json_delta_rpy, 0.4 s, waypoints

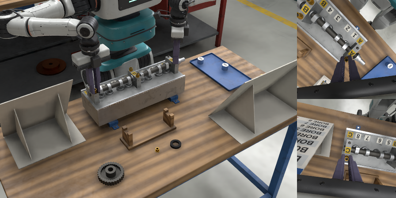R 340 -362 166, 0 0 -100, 6 100 0, 12. L 380 16 166, 0 0 -100, -73 69 0, 12. Base. Camera 1321 -900 995, -61 49 -62, 63 78 0

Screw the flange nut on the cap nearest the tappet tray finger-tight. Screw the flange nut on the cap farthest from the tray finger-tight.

{"right": {"rotation": {"roll": 0.0, "pitch": 0.0, "yaw": -43.0}, "grip": 0.00}, "left": {"position": {"x": 0.0, "y": -0.1, "z": 0.0}, "rotation": {"roll": 0.0, "pitch": 0.0, "yaw": -43.0}, "grip": 0.00}, "base": {"forward": -0.1, "left": 0.0, "turn_left": 0.0}}
